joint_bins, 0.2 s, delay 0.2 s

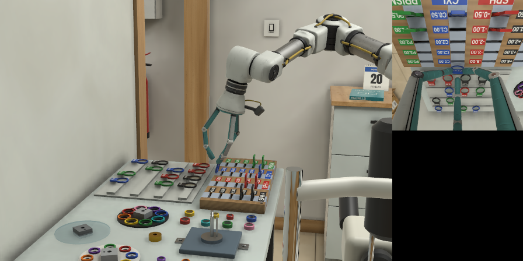R joints 117 47 -115 119 86 -70 8, 610 -177 74, 24 1 -97, 44 89 12, 21, tips 0 -19 200, 16 10 200, -11 6 198. Torso joints 291. Base. Camera 244 1353 542, 26 -93 -24, -96 -27 0

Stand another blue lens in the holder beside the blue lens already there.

135 137 125 148 127 126 139 8 128 128 128 128 128 128 128 128 128 128 128 128 128
